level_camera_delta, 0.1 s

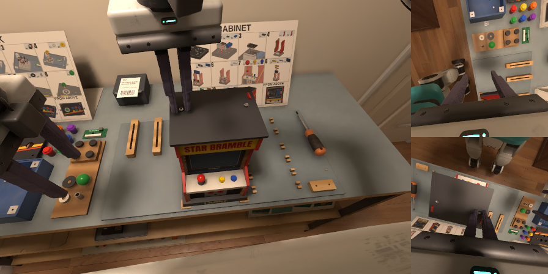R -47 245 256, 0 100 0, -97 0 -23, 14. L -264 317 152, 0 100 0, -10 0 99, 70. Base. Head -8 54. Camera 545, 0 81 59, 100 0 0

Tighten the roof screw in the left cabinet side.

R500503500500444500500 L500500500 B500500500
